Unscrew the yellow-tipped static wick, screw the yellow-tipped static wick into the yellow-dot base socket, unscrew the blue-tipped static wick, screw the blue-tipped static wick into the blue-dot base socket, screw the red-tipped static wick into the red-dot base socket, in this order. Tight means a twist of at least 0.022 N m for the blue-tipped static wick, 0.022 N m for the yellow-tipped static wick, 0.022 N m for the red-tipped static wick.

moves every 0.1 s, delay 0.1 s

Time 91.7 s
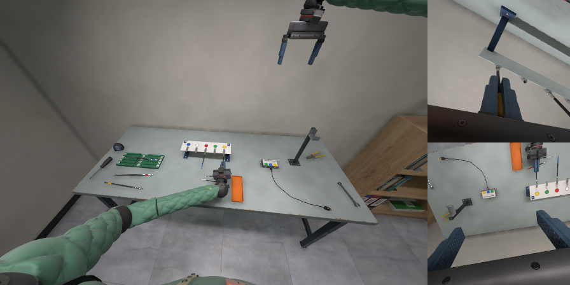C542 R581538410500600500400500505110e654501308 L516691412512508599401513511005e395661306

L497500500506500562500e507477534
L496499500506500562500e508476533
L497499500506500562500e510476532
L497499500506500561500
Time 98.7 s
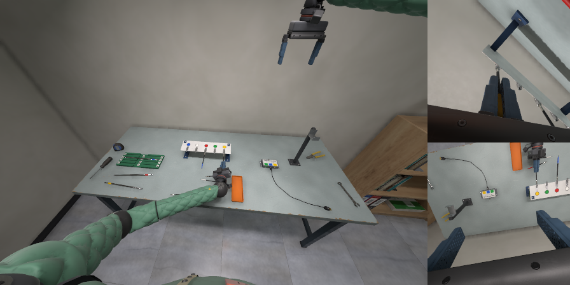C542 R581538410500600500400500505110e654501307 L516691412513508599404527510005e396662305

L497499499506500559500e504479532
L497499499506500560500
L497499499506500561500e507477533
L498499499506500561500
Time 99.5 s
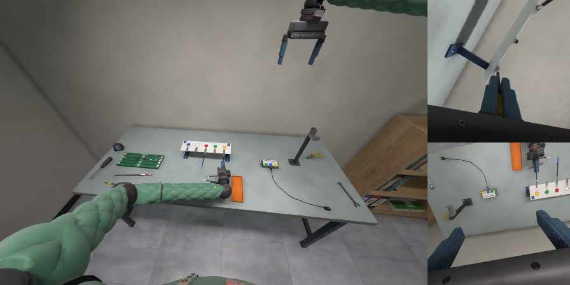C542 R581538409500600500400500505110e654501307 L515691412502501600488401501005e400644328

L499497499506501560500e512473529
L499497499506501559500
L500498499506501560500e514470528
L500498499506501560500
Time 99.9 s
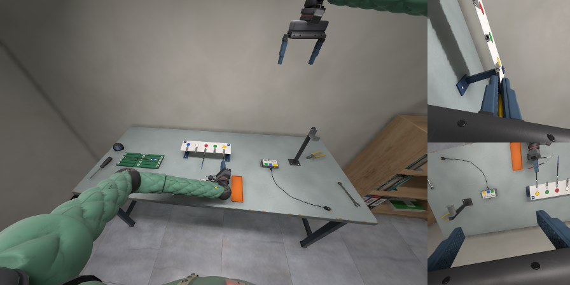C542 R581538409500600500400500505110e654501307 L515690412504493600567426492005e403633339

L500498499505501561500e516467527
L500498499505500561500
L500499499505500560500e519466526
L500499499505500561500
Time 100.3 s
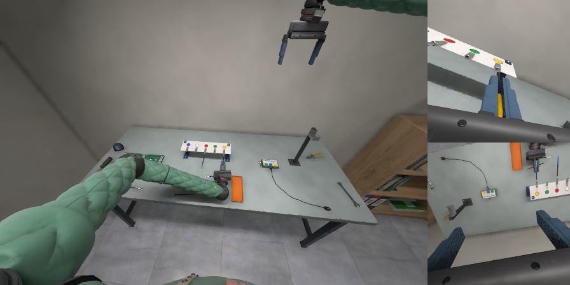C542 R581538409500600500400500505110e654501307 L516690412510490599599493489005e407623346

L500499499505500561500e524464524
L500499499506500561500e528462523
L500499498506500560500
L500500498506501560511e535462520
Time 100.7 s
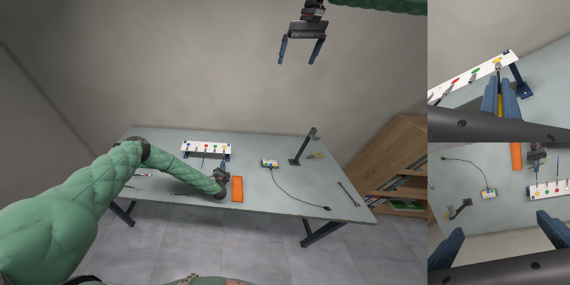C542 R581538409500600500400500505110e654501307 L516690411517495598561579493005e417603358

L500499499505501546500
L501498499503501522500
hold
R498498499 L500498498
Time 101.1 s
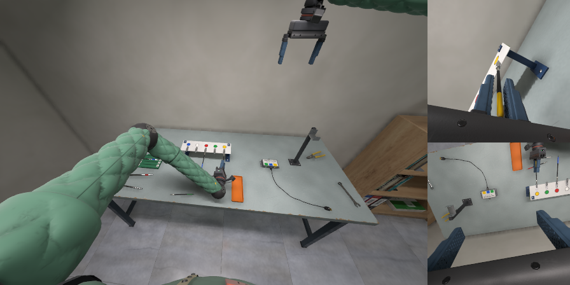C542 R581538409500600500400500505110e654501307 L516690412519498598523597498016e424594362

hold
hold
L500499499
hold
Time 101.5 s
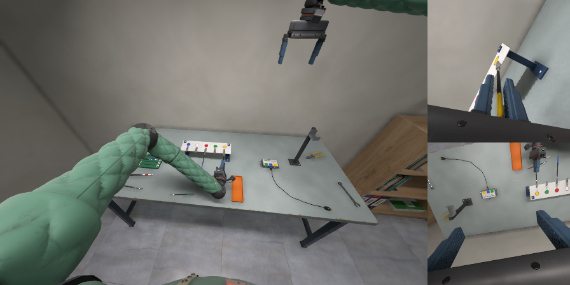C542 R581538409500600500400500505110e655501307 L516690411519498598524597497016e424594362

R498498498 L500498499500500494500
L499498499497500473500
R498498498 L498498499495500452500e477536484
L496498499494500442500
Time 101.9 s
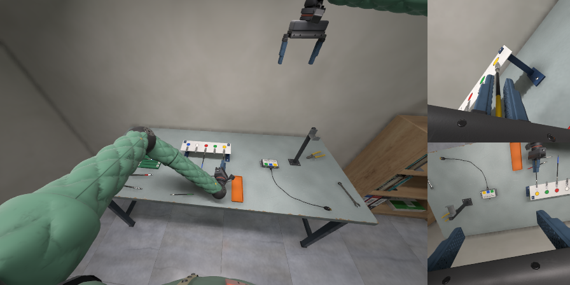C542 R581538409500600500400500505110e654501307 L516690411519496598547588494016e421598361

L498497499495500440500e479542478
L497498499494500439500
L498498499494500439500e486539477
L498499499494500440500
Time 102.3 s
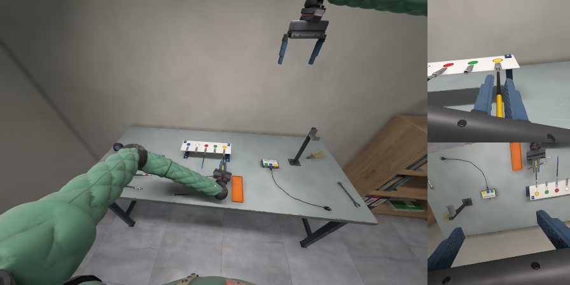C542 R581538409500600500400500505110e655501307 L516690412511492599599510489016e409618350

L499499498495500441500e491536476
L497500498495500440500e492534476
L497499499495500439500
L498500499494500439500e494531475
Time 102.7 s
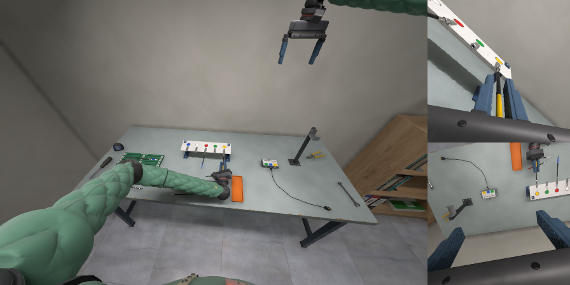C542 R581538409500600500400500505110e655501307 L516690412505494600572431492016e403632340

L498500499494500440500
L498499499494500440500e496526476
L499501498494500439500
L500499498495500440500e497524476
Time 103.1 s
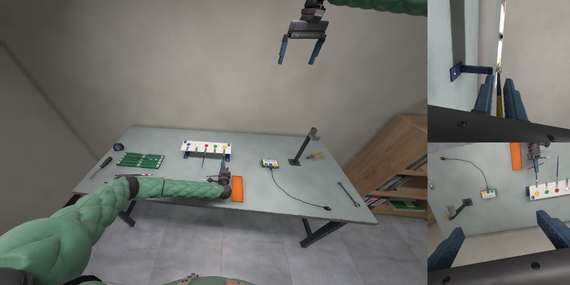C542 R581538410500600500400500505110e655501307 L515690412502501600493400501016e400643329

L500500498494500440500
L499499499494500440500e497522476
L499501499494500439500
L500499499495500439500e499521475
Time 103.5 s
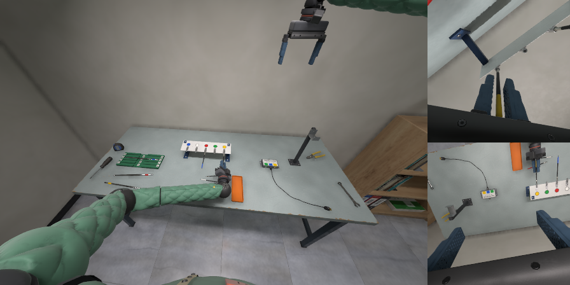C542 R581538410500600500400500505110e655501307 L516691412505507600427432508016e397651320

L501499498494500441500
L501498499494500440500e502519475
L501499498494500440500e504519473
L500498499495500439500e506520473
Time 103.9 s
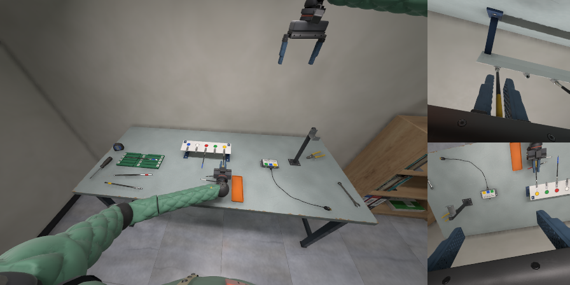C542 R581538410500600500400500505110e655501307 L516691412512509599403522510016e396662306

L500499498494500439500e508521471
L500498498494500440500e511520473
L500497499495500446484
L499498499498500466500
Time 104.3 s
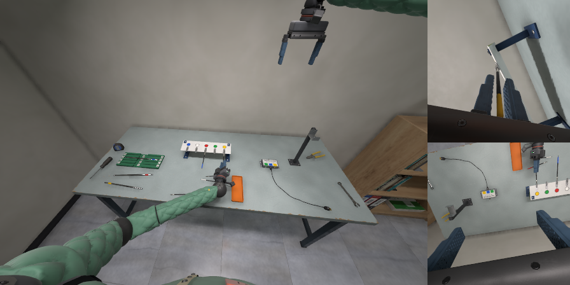C542 R581538410500600500400500505110e655501308 L517691412518506598445583505016e398668296

L499499499499500486500
Le502498505
L498499499501500504500
L498499499503500523500
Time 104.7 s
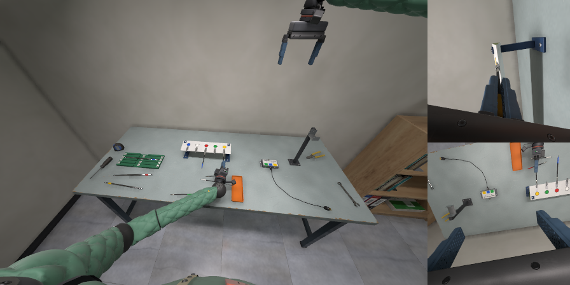C542 R581538410500600500400500505110e654501308 L517691412519503598462592505005e399671292

L498499499504500544500e496485526
L498500499506500557500e495479534
L498500499507500560500e497478536
L498499499506500560500
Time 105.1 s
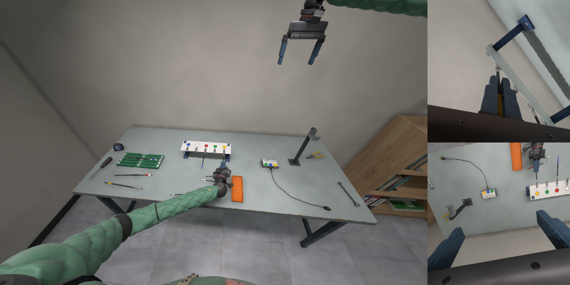C542 R581538410500600500400500505110e654501307 L516691412515507599411545510005e396664302

L497499499506500561500e502478534
L497499499506500560500
L497499499506500562500e506476534
L498499499506500561500
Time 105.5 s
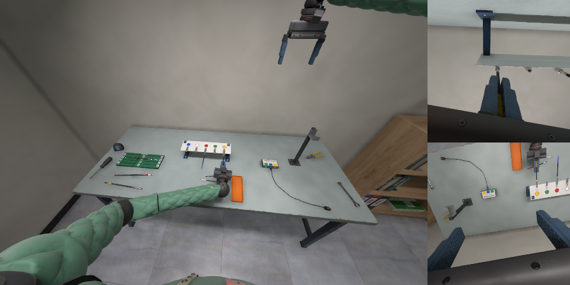C542 R581538410500600500400500505110e654501307 L516691412508508599405470510005e396658311

R498498498 L498498499506500560500e509477532
L498498499506501560500
L498498499506501560500e511475530
L498498499507501561500
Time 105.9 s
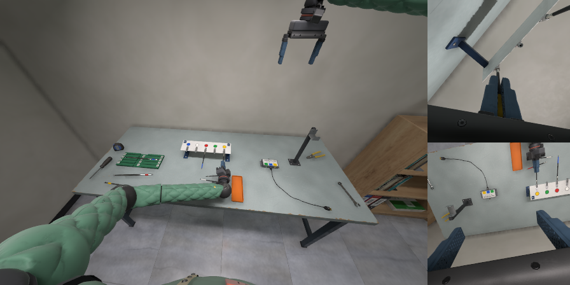C542 R581538409500600500400500505110e654501307 L515690412502502600472404503005e399646326

L499497499506501561500e512474529
L499497499506501560500
L500498499506501560500e513472528
L500498499506501560500
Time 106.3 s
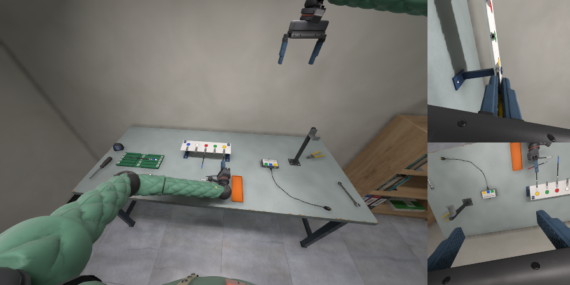C542 R581538409500600500400500505110e654501307 L515690412503494600555417494005e402635337

L500498499505501559500e515469526
L500499499505500560500
L500499499505500560500e517467526
L500499499505500561500
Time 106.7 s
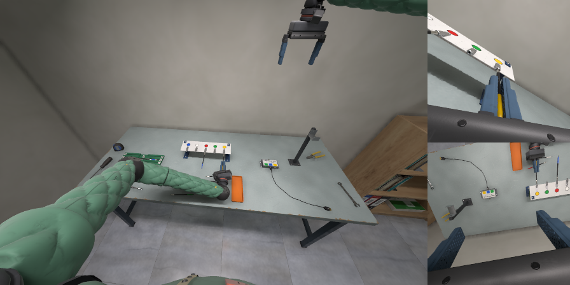C542 R581538409500600500400500505110e654501307 L516690412510490599599487489005e407622347

L500499499505500561500e521463525
L500500499506500560500
L500500499506500560500e528463522
L500500499506500560500
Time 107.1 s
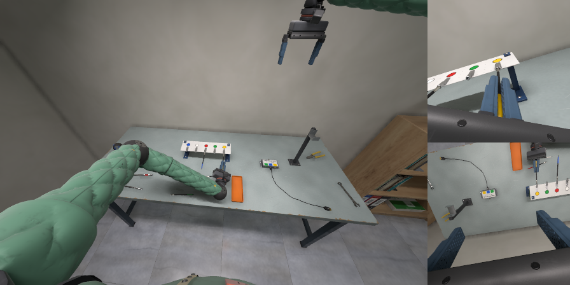C542 R581538409500600500400500505110e654501307 L516690412516492598580559491005e412611354

L500500499506500558511e534462520
L500499499504501538500
L500499499502501516500
hold
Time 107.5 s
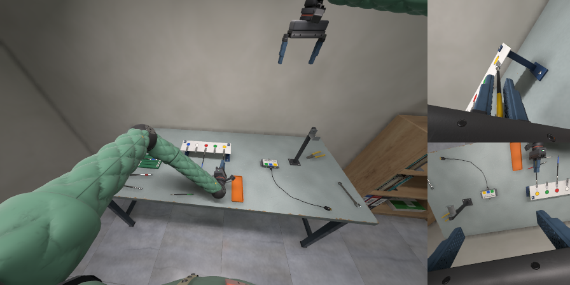C542 R581538409500600500400500505110e654501307 L516690412519498598525597497016e423595362

R497498498 L500498498
hold
hold
L501498499500500500500
